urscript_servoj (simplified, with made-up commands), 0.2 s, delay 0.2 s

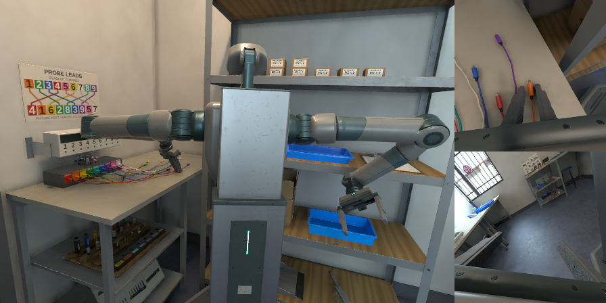R joints 69 111 -134 136 -84 93 -101, -118 -428 819, -89 31 -33, 45 66 -60, 128. L joints 76 74 -90 125 -110 52 -163, 547 320 816, 39 -31 -87, -62 -78 0, 24. Torso joints 621. Base. Camera -889 128 1235, 98 -7 -20, -6 -100 4
right: servoj([1.2096, 1.9347, -2.3426, 2.3794, -1.4602, 1.6307, -1.7660])
right: rq_move(0)
left: servoj([1.3217, 1.2907, -1.5722, 2.1857, -1.9217, 0.9073, -2.8426])
left: rq_move(208)
set_torso([0.621])
set_base([0.000, 0.000, 0.0000])

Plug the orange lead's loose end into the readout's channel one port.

left: servoj([1.3221, 1.2895, -1.5718, 2.1861, -1.9212, 0.9092, -2.8413])
left: rq_move(255)
set_base([0.000, 0.000, -0.0001])
